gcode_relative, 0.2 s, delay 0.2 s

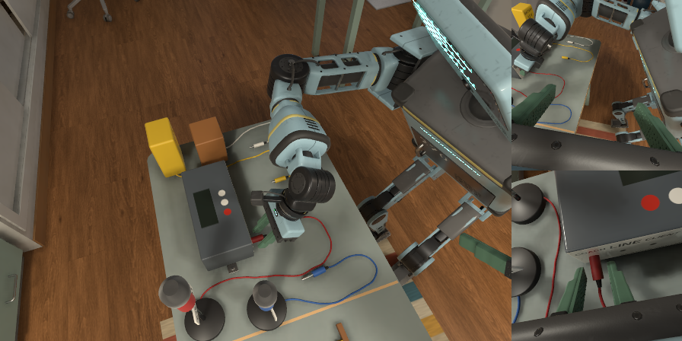R 643 -96 50, 54 -13 -84, -23 -97 0, 30. L 372 183 295, -8 -83 -55, -98 17 -11, 110. Camera 777 170 783, -25 -49 -83, -85 52 -5

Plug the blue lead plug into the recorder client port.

T1 G91 G1 X-14.3 Y12.3 Z14.4 A-0.1 B-0.2 C0.3 S30.2
T2 G91 G1 X0.2 Y0.0 Z0.0
